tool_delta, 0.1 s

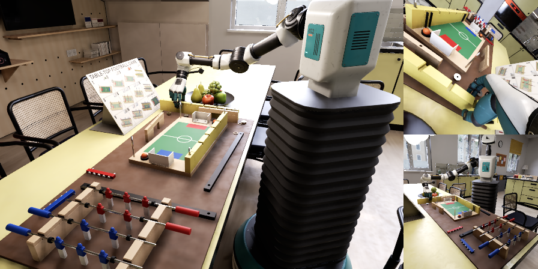R -111 484 1332, 0 100 0, -33 0 -94, 36, tips 15 21 124, 24 72 125, 6 72 125, -9 40 64, -21 39 59. Base. Camera 1286, 0 45 90, 100 0 0

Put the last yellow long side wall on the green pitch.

R500500484t500500500i500500500m500500500r500500501l500500500 B500500500
